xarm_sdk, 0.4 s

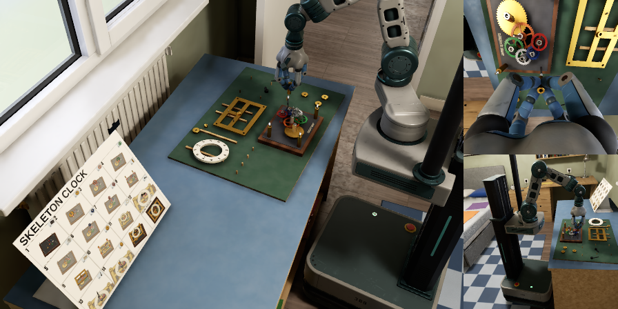R 487 -54 146, 0 -1 -100, 77 -64 0, 7, tips 0 -13 157, 13 0 157, 0 14 157, -13 0 157. Base. Camera -13 1253 1139, 35 -62 -70, -87 -49 0
arm.set_servo_cartesian([487.4, -53.9, 146.0, 179.9, 0.4, 50.2])
arm.set_gripper_position(40)
arm.move_thumb(0.0, -12.7, 156.6)
arm.move_index(13.2, 0.0, 156.7)
arm.move_middle(0.0, 13.7, 156.7)
arm.move_ring(-13.2, 0.0, 157.2)
base.move(0.0, 0.0, 0.0)

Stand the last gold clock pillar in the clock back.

arm.set_servo_cartesian([487.4, -53.2, 125.9, 180.0, 0.5, 50.2])
arm.set_gripper_position(0)
arm.move_thumb(0.0, -2.0, 150.6)
arm.move_index(-3.5, 0.0, 146.8)
arm.move_middle(0.0, -3.1, 147.7)
arm.move_ring(4.5, 0.0, 146.8)
